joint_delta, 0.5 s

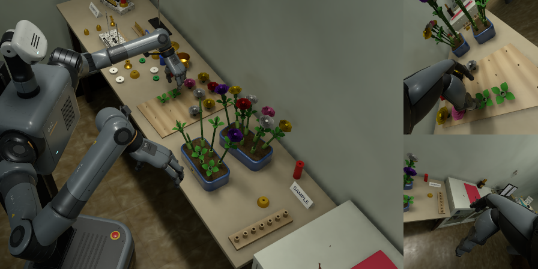R joints 68 74 -24 110 -103 100 -135, 500 -175 1260, 0 0 -100, 100 0 0, 96, tips 17 -13 122, 29 106 123, 6 107 125, -18 107 121. L joints -17 44 36 91 79 -84 -62, 354 595 859, -1 -1 -100, -83 56 0, 33, tips 17 -12 124, 27 -80 125, 6 -44 75, -13 -40 67. Torso joints 696. Base. Camera 758 -931 2333, -12 64 -76, 98 19 1

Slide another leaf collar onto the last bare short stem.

L504493491463491520467499t500499500i500500500m500500500r500500500 B500500500
